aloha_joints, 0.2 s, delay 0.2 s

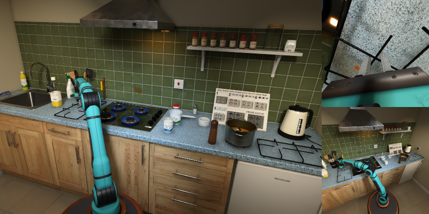R joints -64 20 75 0 86 0, 407 718 52, 0 0 -100, -90 43 0, 27. Base. Camera -557 -875 720, 75 56 -36, 60 -80 3
[-1.124, 0.343, 1.301, -0.006, 1.494, -0.003, 0.25, 0.000, 0.000, 0.000]

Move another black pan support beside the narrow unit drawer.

[-1.123, 0.343, 1.334, -0.005, 1.461, -0.003, 0.00, 0.000, 0.000, 0.000]
